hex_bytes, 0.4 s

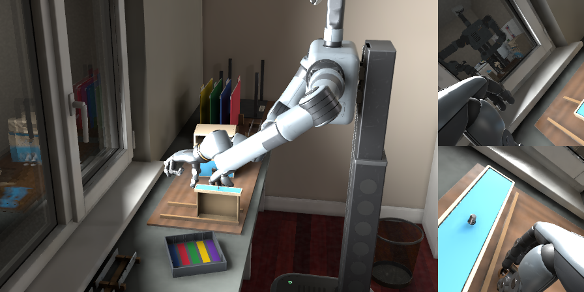R 23 918 1765, 23 97 -11, -89 26 38, 23, tips 17 23 123, 24 52 123, 6 72 125, -13 41 61. L -118 755 1596, -22 97 14, 83 26 -49, 71, tips 17 -3 124, 28 -90 125, 6 -91 125, -13 -40 66. Base. Camera 967, 0 37 93, 100 -1 0

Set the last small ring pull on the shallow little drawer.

800800800800800800A6C8008178008098928068007D48018007FF822800800800800800800418800800800800800800800800800800800800800800800
